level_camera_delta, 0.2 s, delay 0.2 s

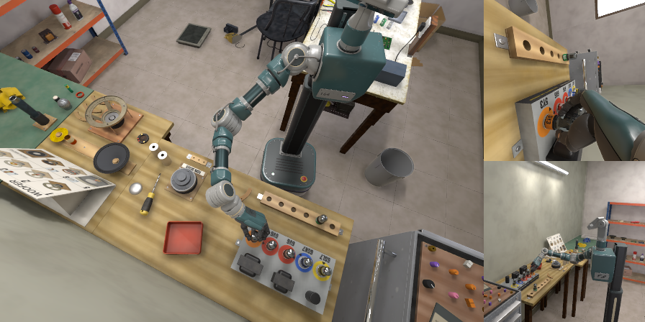R 54 807 96, 5 77 -63, 100 -3 5, 22, tips 13 28 124, 24 65 125, 6 63 125, -10 43 56, -22 41 51. Base. Camera 891, 1 90 44, 100 -1 0

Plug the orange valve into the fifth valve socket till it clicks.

R500516501502500500485t505533487i497482494m500484493r500501499l500500499 B500500500
